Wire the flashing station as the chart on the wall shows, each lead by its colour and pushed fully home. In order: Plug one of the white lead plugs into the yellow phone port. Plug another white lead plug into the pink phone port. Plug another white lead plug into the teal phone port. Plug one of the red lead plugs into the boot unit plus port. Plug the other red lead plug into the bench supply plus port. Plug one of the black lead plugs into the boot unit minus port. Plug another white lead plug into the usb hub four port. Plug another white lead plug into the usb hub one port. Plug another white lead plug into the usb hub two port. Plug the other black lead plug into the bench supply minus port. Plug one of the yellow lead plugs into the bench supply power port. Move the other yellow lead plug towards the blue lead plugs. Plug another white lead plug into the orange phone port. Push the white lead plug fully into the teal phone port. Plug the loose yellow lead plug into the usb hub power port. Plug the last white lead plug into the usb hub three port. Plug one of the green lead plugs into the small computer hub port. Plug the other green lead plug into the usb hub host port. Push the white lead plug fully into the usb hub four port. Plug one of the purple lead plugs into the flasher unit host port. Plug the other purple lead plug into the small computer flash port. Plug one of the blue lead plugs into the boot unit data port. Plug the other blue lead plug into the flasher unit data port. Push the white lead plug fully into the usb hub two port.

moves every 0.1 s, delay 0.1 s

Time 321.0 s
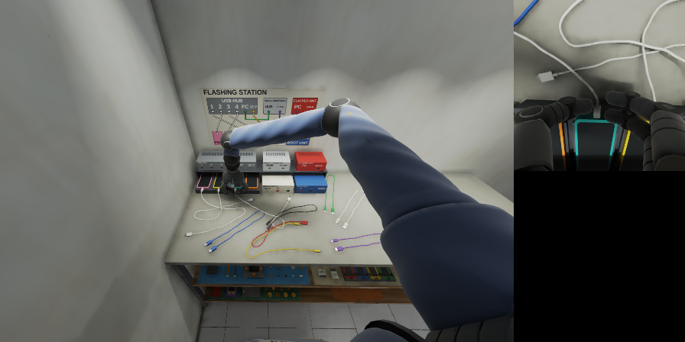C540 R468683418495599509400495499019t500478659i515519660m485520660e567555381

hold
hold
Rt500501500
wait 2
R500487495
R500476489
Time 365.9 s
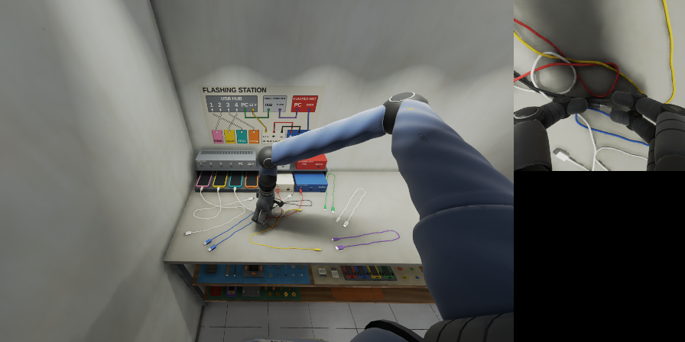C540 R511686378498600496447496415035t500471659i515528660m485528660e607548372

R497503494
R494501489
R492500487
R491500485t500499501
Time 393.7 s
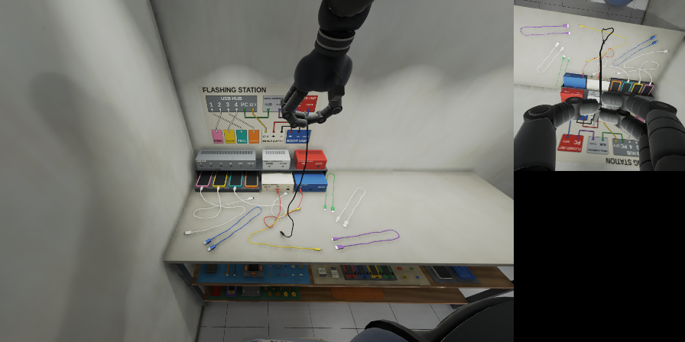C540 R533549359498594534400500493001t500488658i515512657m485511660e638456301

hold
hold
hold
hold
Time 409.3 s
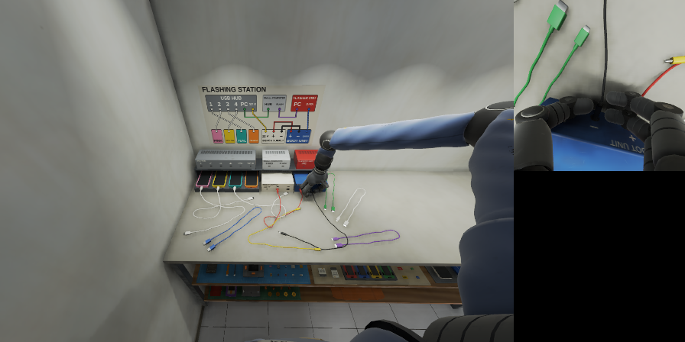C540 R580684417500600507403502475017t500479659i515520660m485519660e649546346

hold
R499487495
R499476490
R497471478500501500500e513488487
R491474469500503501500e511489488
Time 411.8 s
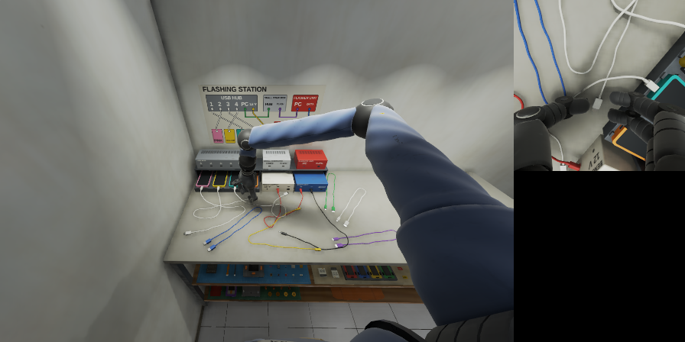C540 R487678407495600508447491584028t500474659i515524660m485524660e589555377

hold
R499499499
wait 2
R500500499t500503500i500499500m500499500
R501501500501501500500t500506498i500497499m500497499
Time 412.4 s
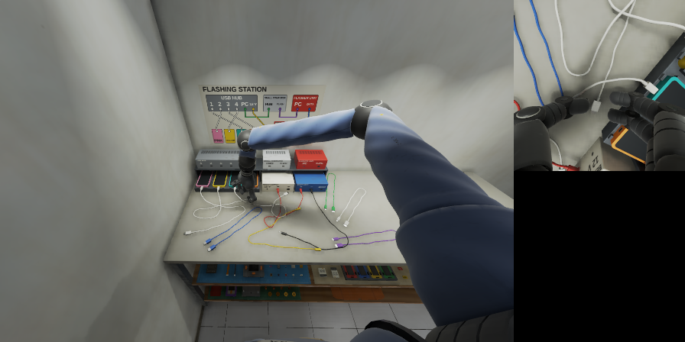C540 R486678408495600508447490584028t500474659i515524660m485524660e589555377

R502503500502501501500t500502499i500499499m500499499
R502504500502501501500t500504498i500496498m500497498
R502504500t500506497i500494498m500494498
R501503500501501500500t500507497i500494498m500494498
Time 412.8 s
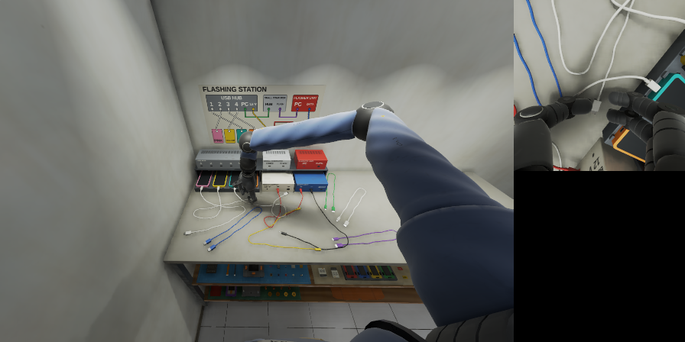C540 R487680408494599510448488585022t500478657i515522659m485522659e590556377

R501503500502501501500t500496503i500502502m500502502
R501504500m500503502
R501504500t500494503
R500504500501500500500m500501501
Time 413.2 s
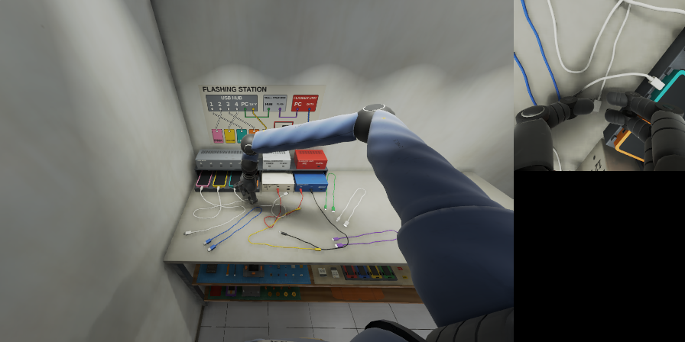C540 R488682409493599512449486585019t500479658i515520660m485520659e592558377

R500504500
R500504499
R500504499e500501500
R500504499
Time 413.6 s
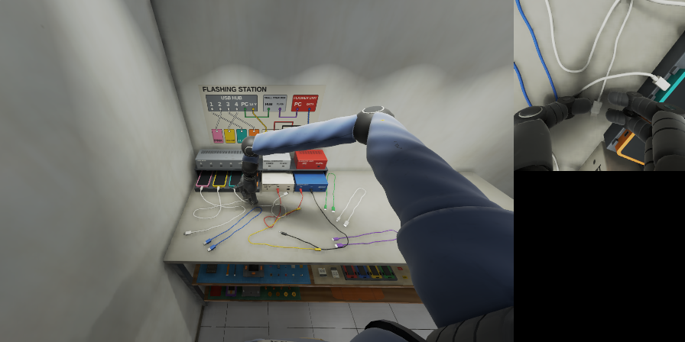C540 R489684409493599513449486585022t500477659i515522660m485521660e592559376

R499503499
R499504499
R499498499
hold
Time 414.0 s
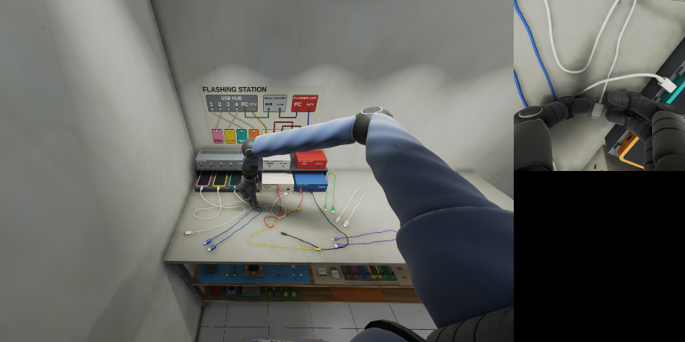C540 R489687409493599513449485585022t500477659i515522660m485520660e592560377

hold
Rm500501500
hold
hold
R495499497499504500500m500502500
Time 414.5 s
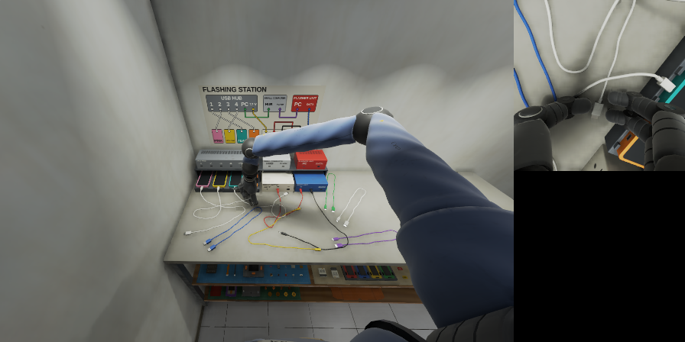C540 R489686409493599513449485585022t500476659i515522660m485521660e592560377

R492499495498508499500
R490499494497510498500m500501500
R490499494496509498500m500499500
R492502494494507498500
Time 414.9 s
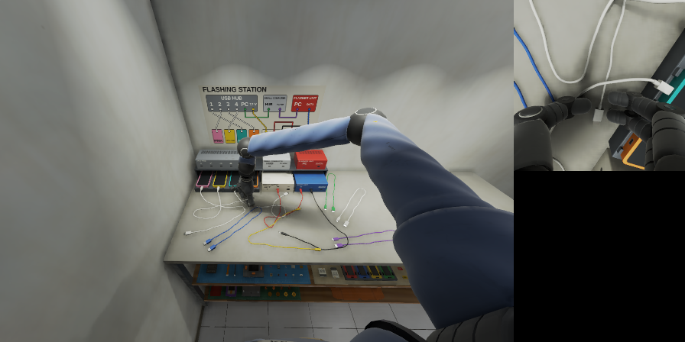C540 R485686407495599510459489591023t500476659i515522660m485523660e588561377

R495505496493504498500
R500504496495496498500
R502501496498490498500
R504499495499487499500e498494501
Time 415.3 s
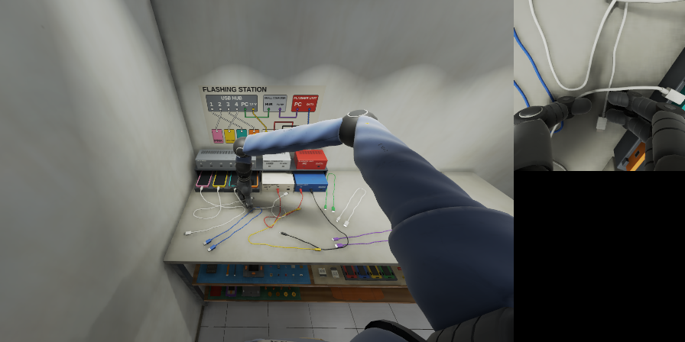C540 R485688405499600502459498591022t500477659i515522660m485522660e583563378

R505498495500486500500
R505498495500486500500
R505499495499486499500
R504499495499488499500
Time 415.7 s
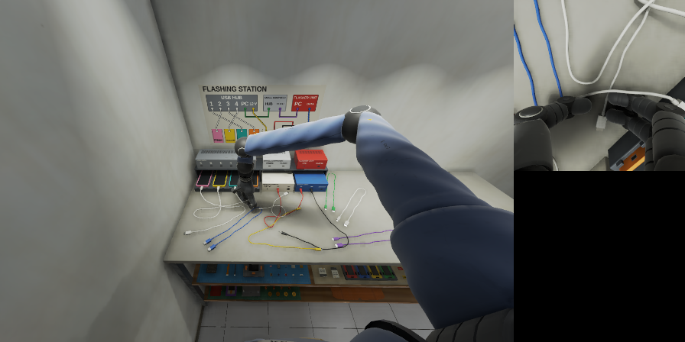C540 R487687404499600501441499580022t500477659i515522660m485521660e583560378

R503499496500490499500
R502499497500494500500i500499500
R500499498500498500500
Rt500501500
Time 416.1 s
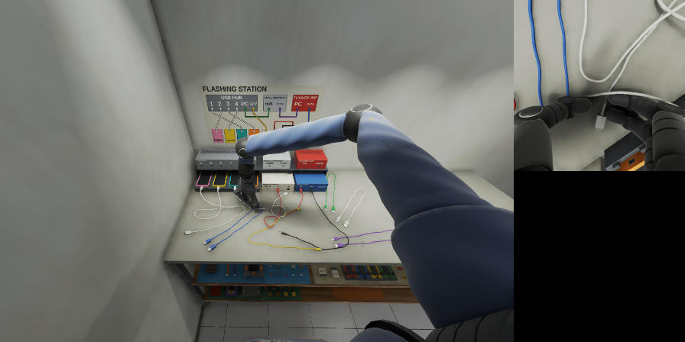C540 R488688403499600500431499572022t500477659i515522660m485521660e584558378

hold
hold
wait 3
Rt500499500i500500499
hold
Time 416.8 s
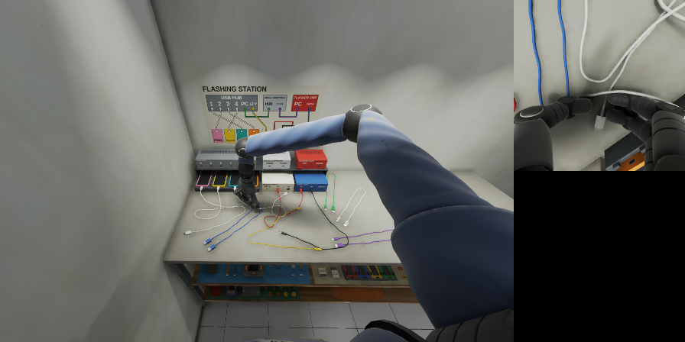C540 R488688403499600500431500573021t500477659i515522660m485521660e584559378

hold
hold
R498499502500502500500
R498499506500503500500
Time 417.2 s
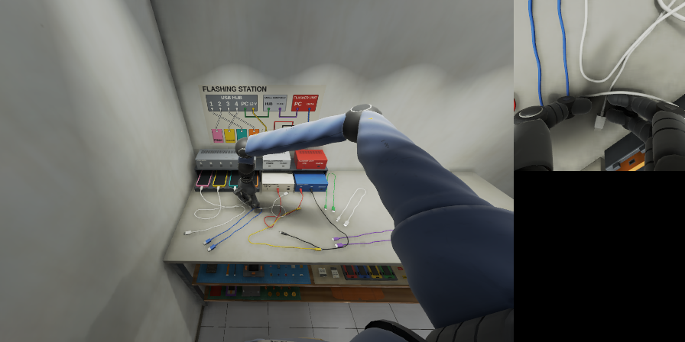C540 R488688403499600500431500573022t500477658i515521659m485521660e584559378

R500499506i500500501
R503499505
R505499503
R505499502
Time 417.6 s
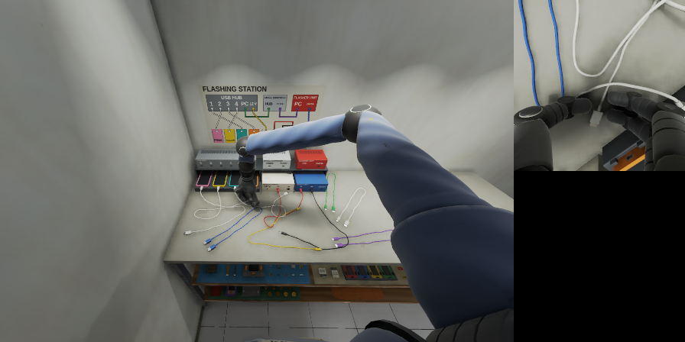C540 R489688406499600500433500574022t500477658i515522660m485521660e584559378

R503499501
hold
hold
Rt500505500i500495500m500495500
hold
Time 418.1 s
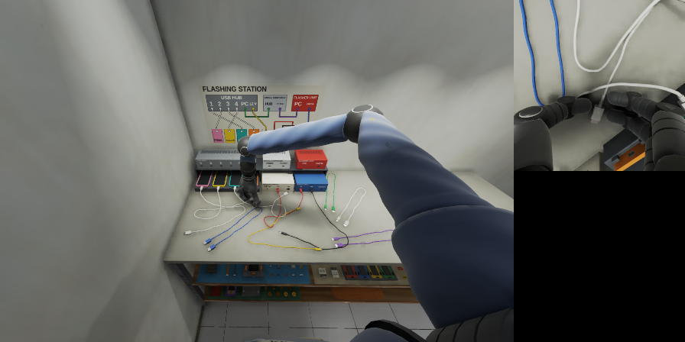C540 R490688406499600500433500574022t500477658i515522660m485521660e585559378

Ri500495500m500495500
Rt500503500i500495500m500495500
Rt500503500i500495500m500495500
Rt500503500i500495500m500495500
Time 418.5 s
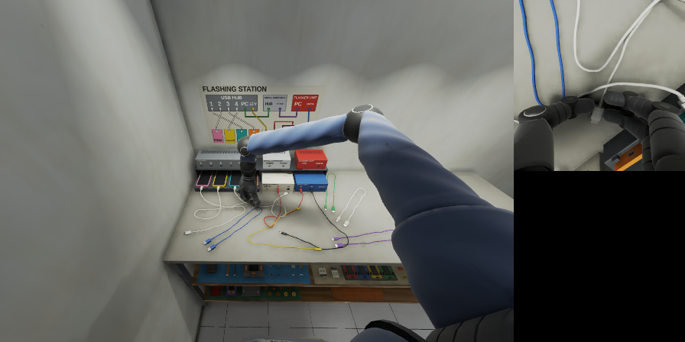C540 R490688406499600500433500574011t500482659i515516660m485516660e585559378

Rt500499500i500494500m500499500
Ri500494500
Ri500494499m500501499
Ri500494499
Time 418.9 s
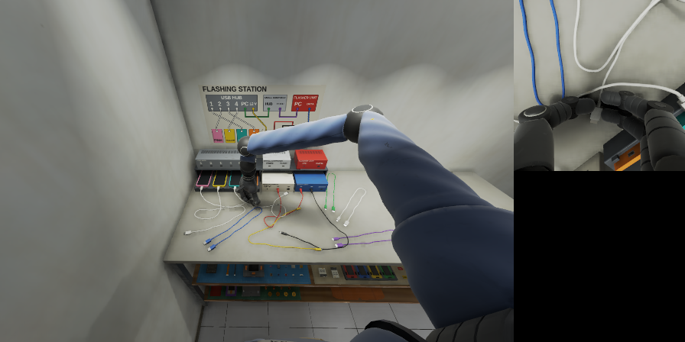C540 R490688406499600500433500574008t500482659i515510661m485514660e585559378

Ri500494499
Rt500504498i500498498m500497499
Rt500505498i500499498m500496499
hold
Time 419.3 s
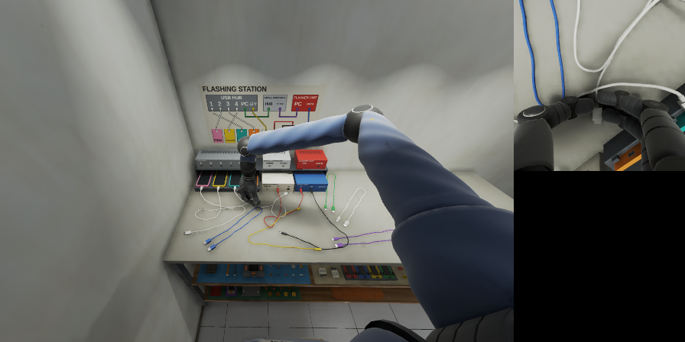C540 R490688406499600500433500574005t500481659i515505660m485514660e585559378

Rt500505498i500498499m500496499
Rm500495499
Rt500505498
Rm500495498
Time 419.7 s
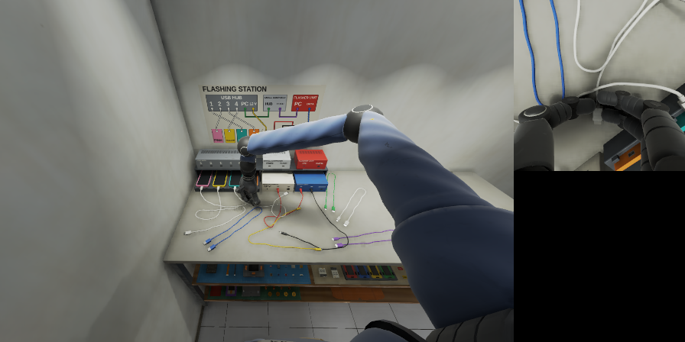C540 R490688406499600500433500574004t500483659i515506660m485514660e585559378

hold
R500494499
R500485499e501490500
R498473499500499500500
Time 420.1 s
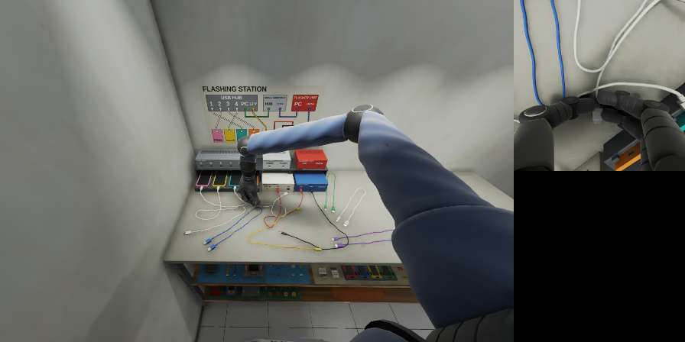C540 R490687406499600500433500574004t500483659i515505660m485514660e585559378

R494463500500497500500
R489457501500492499500
R481450504500485499500t500507496i500496498m500494497e485467502
R474450504500479499500t500508496m500493497e477464502
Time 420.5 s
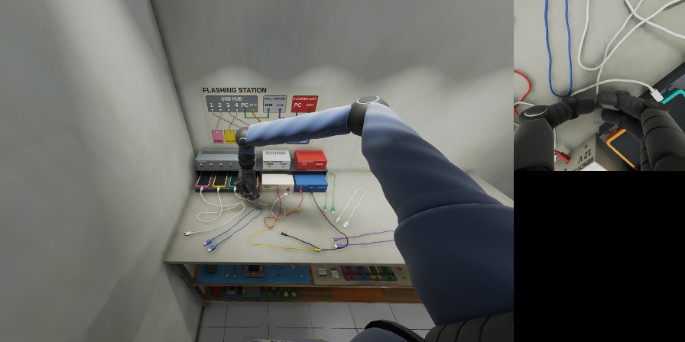C540 R488674407499600500429499570004t500483659i515505660m485514660e585551378

R470454505500476499500t500509495i500495497m500492497
R467464507500473498500t500510495i500494497e463465501
R464477508501470498500t500511494i500494496m500490496e454465500
R465489515501472499500i500493496e454478500
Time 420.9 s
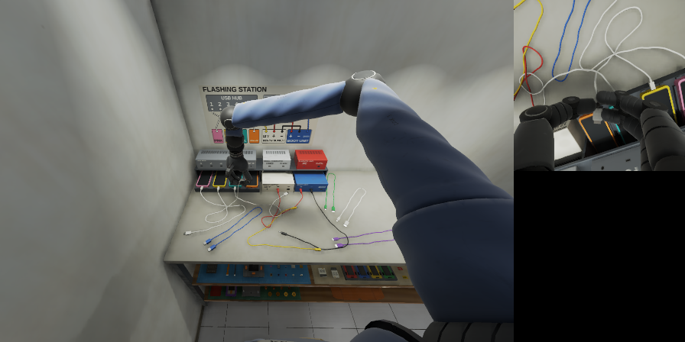C540 R476654410500600501408500540003t500483659i515504659m485514661e572534379

R471500526500477500500t500511493m500489495e462493500
R481504533500484500500
R491505533501492500500
R497505527
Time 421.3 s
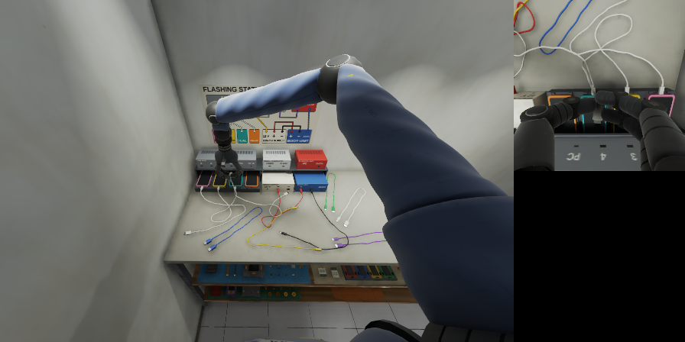C540 R464653421501600501400501506002t500484660i515503659m485514661e555527378

R499503519
R499500511t500510494i500495498m500490496
R499499504501500500500t500507496i500498499m500492497
Rt500506496m500493497
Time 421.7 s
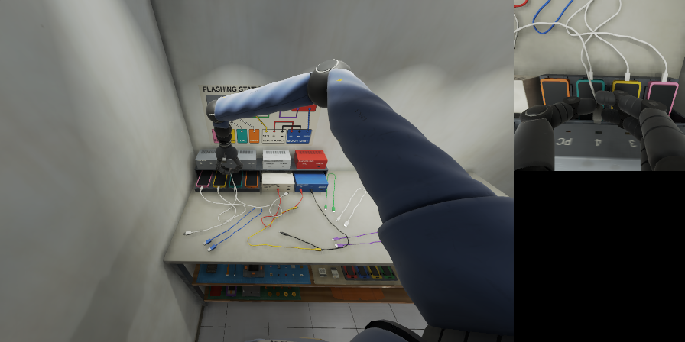C540 R463655430501600501400501504002t500484660i515503659m485514661e551530378

Rt500507496
hold
hold
hold
R499498504504498498500
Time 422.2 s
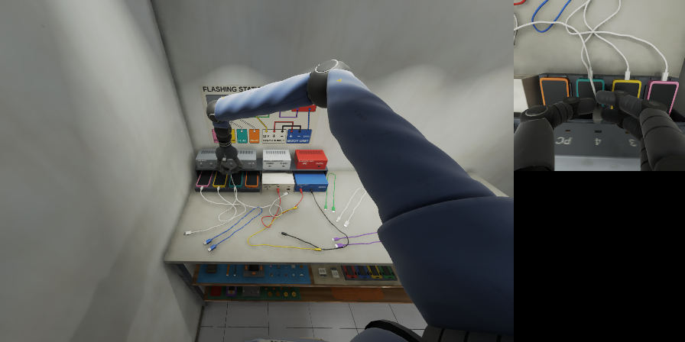C540 R463655430501600502400501504002t500483660i515503660m485514661e551530379

R498498509506497495500
R498499507504498496500m500493497
R498501504
R500501503
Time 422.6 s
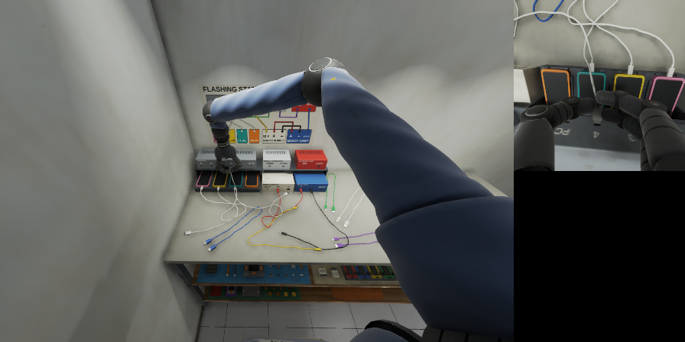C540 R463655434506600508400505501002t500483660i515503660m485514661e547529378

R500501503501500500500
hold
R499499499
hold
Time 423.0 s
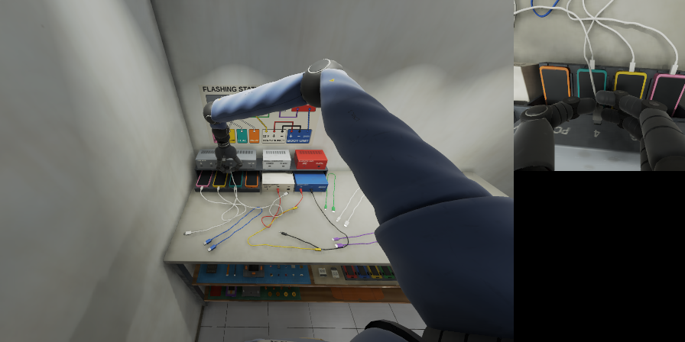C540 R463656435505600508400505501002t500483660i515503660m485514661e546529378

hold
hold
R499500501
R499501502
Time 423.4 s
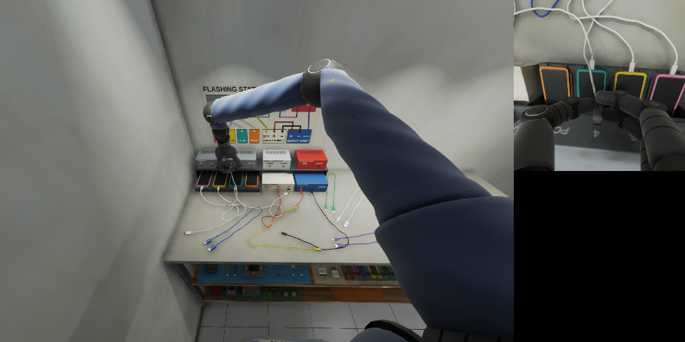C540 R463656435505600508400505501002t500483660i515503660m485514661e546529378

R499501502
R499500501
R500500501
R500500501
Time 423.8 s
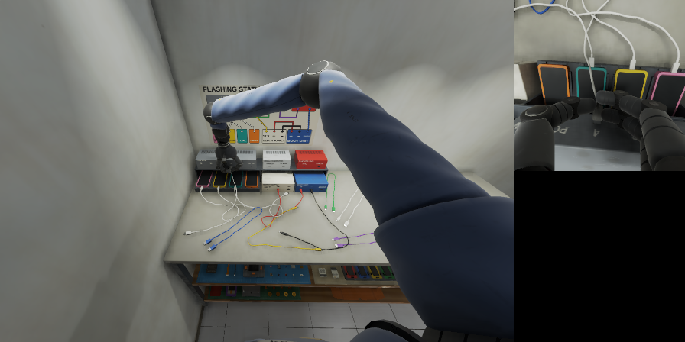C540 R463657437505600508400505501002t500483660i515503660m485514661e545530378

R499499501
R499499501
Rt500508495i500497498m500492497
Rt500509495i500496498
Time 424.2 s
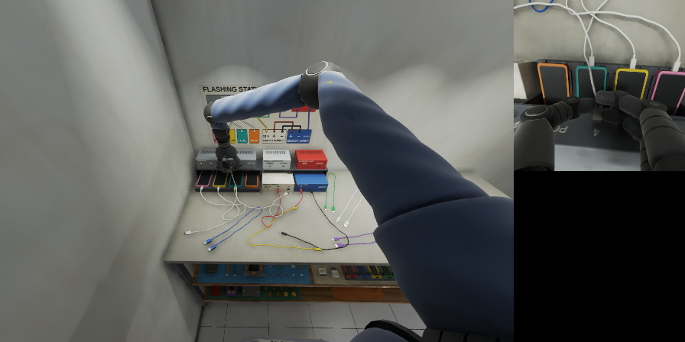C540 R463657437505600508400505501002t500483660i515503660m485513661e545531378

Rt500510494i500495497m500491496
Rt500511493m500490495
Rt500512493i500494497m500489495
Ri500494496
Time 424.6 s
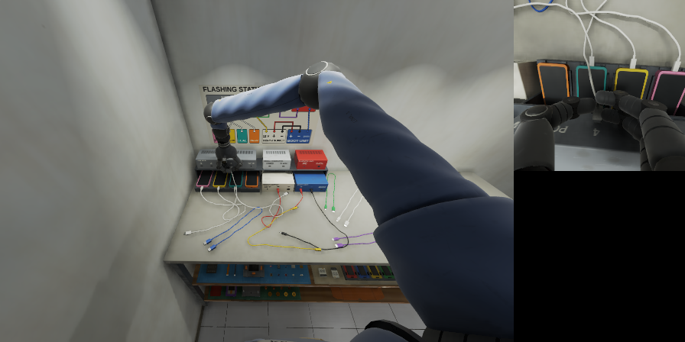C540 R463657438505600508400505501002t500483660i515503659m485513661e545531378

R499498502
R499498503t500513492i500494496
R499498504
R499498505t500510494i500496498m500490495
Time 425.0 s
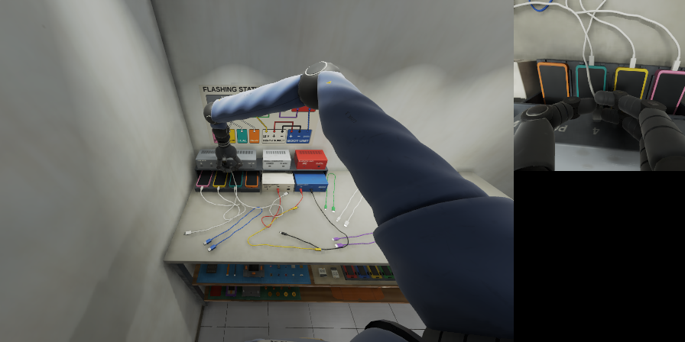C540 R463657438505600508400505501001t500484660i515502659m485513661e544531379

R500499505t500509495m500491496e492501500
R500499506500499500500t500507496i500498499m500493497
R500498507t500505497i500499500m500494498
R500498507
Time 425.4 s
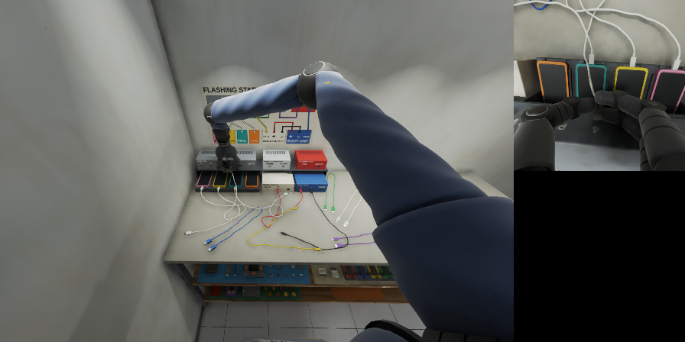C540 R463658440505600508400505500001t500484660i515502659m485513661e543531379

hold
hold
R500499502
R500499500i500499499
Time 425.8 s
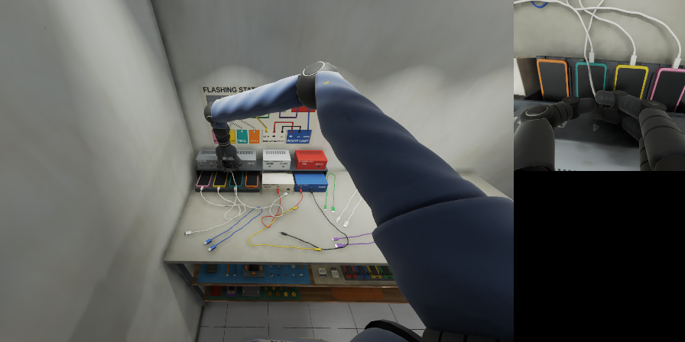C540 R463658440505600508400505500002t500483660i515503660m485513661e543531379

Rt500503497i500504500m500498498
Rt500497499i500513501m500504499
Rt500493500i500518501m500509499
Rt500493500i500515500m500509499
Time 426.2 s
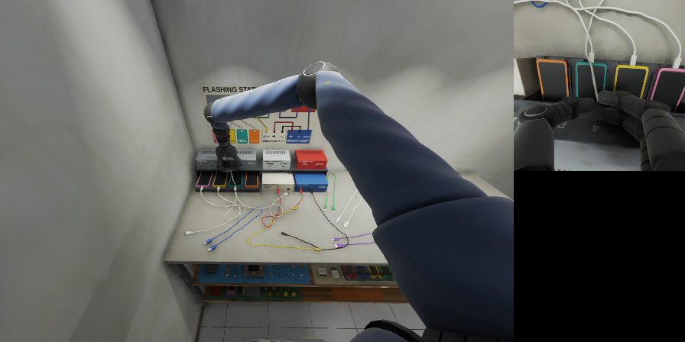C540 R463658440505600508400505500008t500482659i515510660m485515660e543531378

Rt500495499i500509500
Rt500499499m500502500
hold
hold
hold
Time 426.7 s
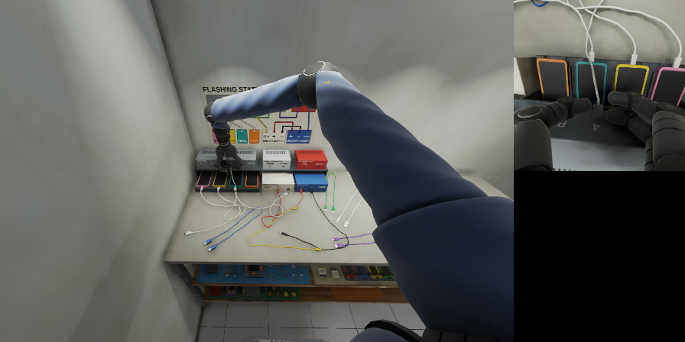C540 R463658440505600508400505500023t500476659i515522660m485522660e543530378

R499487495
R499477488
R500477474
R500485458e514490499
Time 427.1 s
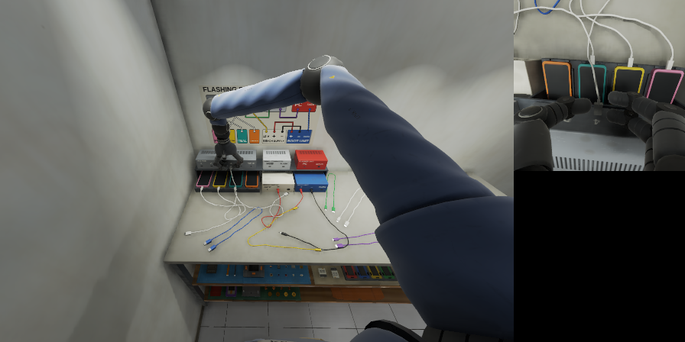C540 R463652436505600508400505500023t500476659i515522660m485522660e546527378

R501494448e515492499
R503500444499502499500t500504500i500496500m500496500e516497500
R514507448498506500500t500504499i500498499m500498499e524503501
R527512456498510501500t500503500i500497500m500497500
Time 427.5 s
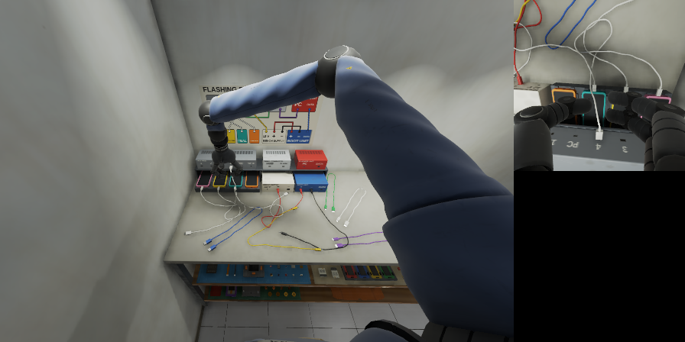C540 R464650414505599509400505502019t500478659i515521660m485520660e554522377

R542516472497515501500t500502499i500498499m500498499
R550518488497518501500t500505497i500496498m500496498
R553520497497520502500t500500499i500499500m500499500e550520498
R554519499498520502500t500502499i500497499m500497499e552519495
